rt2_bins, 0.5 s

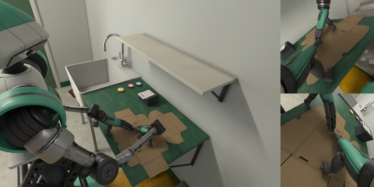R 483 -165 -4, 2 -11 -99, 5 99 -11, 96, tips 14 16 107, 26 149 89, 2 158 95, -19 146 96, -39 124 84. L 354 -38 2, 5 -21 -98, -91 39 -13, 96, tips 18 -12 108, 27 -143 97, 4 -153 102, -17 -145 97, -38 -123 85. Base. Camera 99 -642 807, 45 67 -59, 84 -53 5

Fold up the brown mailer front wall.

0 128 128 128 128 128 128 0 128 128 128 128 128 128 128 128 128 128 128 128 128 128 128 127 127 130 119 103 109 0 128 128 128 128 128 128 128 128 128 128 128 128 128 128 128 128 128 128
